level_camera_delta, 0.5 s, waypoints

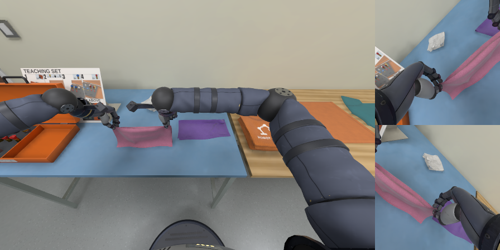R -95 410 394, 0 100 -6, -13 6 99, 0, tips 16 42 122, 23 57 124, 7 57 123, -10 43 56, -22 42 51. L -332 410 388, 0 100 -6, -14 -6 -99, 0, tips 16 -42 122, 23 -57 125, 6 -56 124, -11 -43 56, -22 -42 51. Base. Head -3 46. Camera 532, 0 72 70, 100 0 0

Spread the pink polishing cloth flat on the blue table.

R498536567495500500500t500506498i500497499m500498499r500500500l500500500 L498536567496500500500t501492497i499504499m500505498r500500500l501500500 B500500500
